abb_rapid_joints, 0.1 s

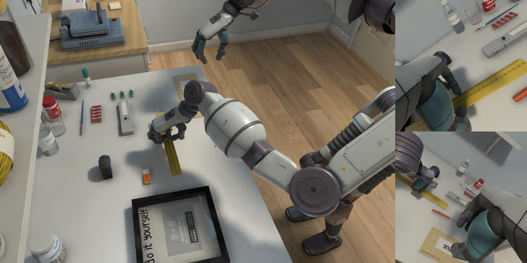R joints 43 72 -13 139 53 -83 51, 549 -325 255, 0 0 -100, 100 0 0, 36, tips 22 29 153, 30 85 154, 6 85 154. L joints 82 14 -73 91 23 -83 70, 763 -131 53, 0 -1 -100, -100 1 0, 15, tips 24 -33 134, 26 -81 136, 8 -55 79. Torso joints 455. Camera 858 629 906, -18 -66 -73, -97 26 1
T_ROB_R: MoveAbsJ [42.9,71.9,-13.2,139.2,53.1,-82.6,50.6], vmax, fine, tool0;
T_ROB_R: g_MoveTo 35.6;
T_ROB_R: Set_thumb [21.7,28.9,153.2];
T_ROB_R: Set_index [29.7,84.6,154.5];
T_ROB_R: Set_middle [6.0,85.2,154.3];
T_ROB_L: MoveAbsJ [81.8,14.3,-73.2,90.7,23.0,-82.5,69.6], vmax, fine, tool0;
T_ROB_L: g_MoveTo 14.8;
T_ROB_L: Set_thumb [24.4,-32.7,134.0];
T_ROB_L: Set_index [26.1,-80.7,135.8];
T_ROB_L: Set_middle [8.4,-55.2,78.9];
Set_torso [455.4];

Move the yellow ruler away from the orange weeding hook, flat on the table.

T_ROB_R: MoveAbsJ [42.9,71.9,-13.3,139.2,53.1,-82.7,50.6], vmax, fine, tool0;
T_ROB_R: g_MoveTo 27.9;
T_ROB_R: Set_thumb [21.7,32.9,153.2];
T_ROB_R: Set_index [29.7,79.6,154.5];
T_ROB_R: Set_middle [6.0,80.2,154.3];
T_ROB_L: MoveAbsJ [79.4,17.1,-74.3,99.9,21.4,-87.6,73.2], vmax, fine, tool0;
T_ROB_L: g_MoveTo 0.0;
T_ROB_L: Set_thumb [25.3,-44.7,129.5];
T_ROB_L: Set_index [28.2,-68.0,130.3];
T_ROB_L: Set_middle [8.4,-55.3,78.9];
